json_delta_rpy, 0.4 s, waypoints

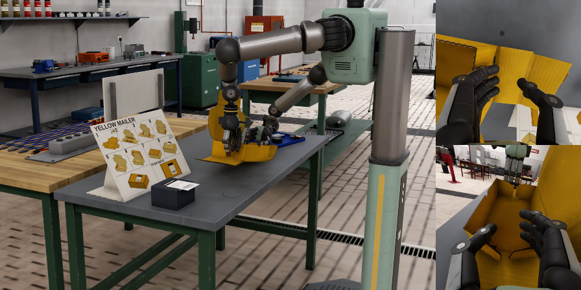R 518 -117 84, -7 99 -14, 97 10 24, 40, tips 0 -30 144, 23 28 147, 0 28 147, -23 29 147. L 497 157 115, 0 3 -100, -8 100 3, 31, tips 0 25 144, 23 -24 147, 0 -24 147, -23 -23 147. Base. Camera -503 2035 661, 48 -85 -24, -87 -49 0

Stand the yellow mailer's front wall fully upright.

{"right": {"position": {"x": -2.8, "y": -0.9, "z": -7.8}, "rotation": {"roll": 0.2, "pitch": -0.4, "yaw": -0.1}, "grip": 0.32, "thumb": {"thumb_x": 0.0, "thumb_y": -0.6, "thumb_z": 1.1}, "index": {"index_x": 0.0, "index_y": 0.3, "index_z": 0.1}, "middle": {"middle_x": 0.0, "middle_y": 0.5, "middle_z": -0.1}, "ring": {"ring_x": 0.0, "ring_y": -5.8, "ring_z": 0.0}}, "left": {"position": {"x": -3.2, "y": 42.1, "z": 11.9}, "rotation": {"roll": -14.8, "pitch": -0.7, "yaw": 0.1}, "thumb": {"thumb_x": 0.0, "thumb_y": 1.7, "thumb_z": -0.1}, "index": {"index_x": 0.0, "index_y": -0.1, "index_z": -0.1}, "middle": {"middle_x": 0.0, "middle_y": 0.1, "middle_z": -1.1}, "ring": {"ring_x": 0.0, "ring_y": -0.7, "ring_z": 0.1}}}
